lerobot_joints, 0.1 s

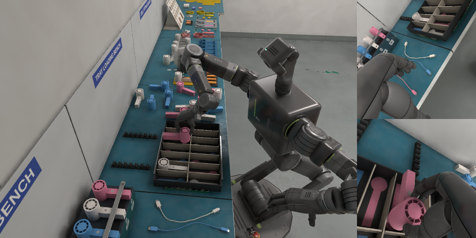R joints 121 35 -110 130 71 -97 132, 426 -150 893, 2 2 -100, 78 -62 0, 42, tips 15 16 124, 24 73 125, 7 73 126, -10 42 56, -22 42 51. L joints 112 107 -69 112 125 -95 -36, 276 440 1030, 0 0 -100, -62 78 0, 96, tips 15 12 123, 21 -106 124, 4 -106 125, -13 -107 122, -28 -104 102. Torso joints 196. Base. Camera 727 725 1736, -23 -74 -64, -96 29 0
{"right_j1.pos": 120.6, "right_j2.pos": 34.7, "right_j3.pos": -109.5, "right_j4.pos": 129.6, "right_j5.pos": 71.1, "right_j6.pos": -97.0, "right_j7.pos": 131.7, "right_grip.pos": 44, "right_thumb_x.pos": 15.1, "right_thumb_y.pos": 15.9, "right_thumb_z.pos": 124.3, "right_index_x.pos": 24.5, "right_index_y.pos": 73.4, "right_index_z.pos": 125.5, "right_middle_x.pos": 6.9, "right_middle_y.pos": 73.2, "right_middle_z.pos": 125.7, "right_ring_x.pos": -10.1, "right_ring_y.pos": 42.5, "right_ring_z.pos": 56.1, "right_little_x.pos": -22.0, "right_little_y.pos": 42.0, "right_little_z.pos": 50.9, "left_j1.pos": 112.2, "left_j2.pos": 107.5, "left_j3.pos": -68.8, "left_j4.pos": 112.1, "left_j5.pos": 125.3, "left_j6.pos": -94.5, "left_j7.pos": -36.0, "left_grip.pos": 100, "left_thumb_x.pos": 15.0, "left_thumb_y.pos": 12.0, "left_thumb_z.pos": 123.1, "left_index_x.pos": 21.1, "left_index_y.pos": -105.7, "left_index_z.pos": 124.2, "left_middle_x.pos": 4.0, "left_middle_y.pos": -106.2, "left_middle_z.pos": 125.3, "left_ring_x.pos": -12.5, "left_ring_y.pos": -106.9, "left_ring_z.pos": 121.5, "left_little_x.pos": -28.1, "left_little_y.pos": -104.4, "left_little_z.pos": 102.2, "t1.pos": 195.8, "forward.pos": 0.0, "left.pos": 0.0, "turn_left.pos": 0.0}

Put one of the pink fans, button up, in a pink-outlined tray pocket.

{"right_j1.pos": 118.2, "right_j2.pos": 34.0, "right_j3.pos": -111.2, "right_j4.pos": 129.6, "right_j5.pos": 68.2, "right_j6.pos": -96.5, "right_j7.pos": 132.4, "right_grip.pos": 29, "right_thumb_x.pos": 17.0, "right_thumb_y.pos": 43.6, "right_thumb_z.pos": 117.6, "right_index_x.pos": 22.8, "right_index_y.pos": 59.3, "right_index_z.pos": 121.9, "right_middle_x.pos": 6.4, "right_middle_y.pos": 58.2, "right_middle_z.pos": 121.1, "right_ring_x.pos": -10.5, "right_ring_y.pos": 42.0, "right_ring_z.pos": 56.7, "right_little_x.pos": -21.6, "right_little_y.pos": 42.0, "right_little_z.pos": 50.7, "left_j1.pos": 112.2, "left_j2.pos": 107.5, "left_j3.pos": -68.8, "left_j4.pos": 112.2, "left_j5.pos": 125.3, "left_j6.pos": -94.5, "left_j7.pos": -36.0, "left_grip.pos": 100, "left_thumb_x.pos": 15.0, "left_thumb_y.pos": 12.0, "left_thumb_z.pos": 123.1, "left_index_x.pos": 21.1, "left_index_y.pos": -105.7, "left_index_z.pos": 124.2, "left_middle_x.pos": 4.0, "left_middle_y.pos": -106.2, "left_middle_z.pos": 125.3, "left_ring_x.pos": -12.6, "left_ring_y.pos": -106.9, "left_ring_z.pos": 121.5, "left_little_x.pos": -28.2, "left_little_y.pos": -104.4, "left_little_z.pos": 102.2, "t1.pos": 195.8, "forward.pos": 0.0, "left.pos": 0.0, "turn_left.pos": 0.0}
